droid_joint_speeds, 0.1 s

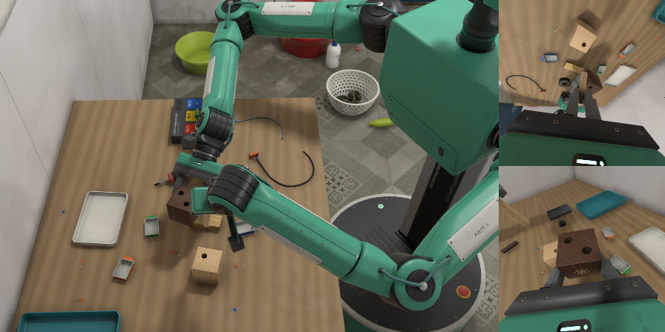R joints 72 54 -85 107 -134 30 37, 693 -174 111, 69 50 -53, 58 -81 -1, 60. L joints 75 8 -53 72 -100 92 122, 682 -69 227, 0 -51 -86, 91 -36 21, 13. Torso joints 567. Base. Camera 967 547 1174, -34 -54 -77, -85 53 0

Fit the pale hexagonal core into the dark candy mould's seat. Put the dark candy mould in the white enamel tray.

[0.00, 0.00, 0.00, 0.00, 0.00, 0.00, 0.00, 0.55, 0.01, -0.28, 0.15, -0.51, 0.14, -0.20, 0.28, 1.00, 0.000, 0.000, 0.000, 0.00]
